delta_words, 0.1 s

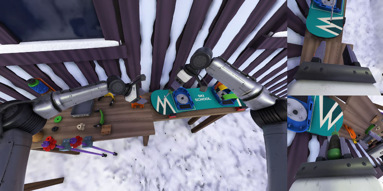R 178 398 347, -32 95 0, -68 -23 -69, 29. L -5 453 306, 70 71 8, 11 0 -99, 50. Base. Head -6 55. Camera 660, 0 82 57, 100 0 0

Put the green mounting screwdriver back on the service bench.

R left 22 near 7 tipaway 8 ccw 21 tipleft 5 close 28 L right 0 B500500500
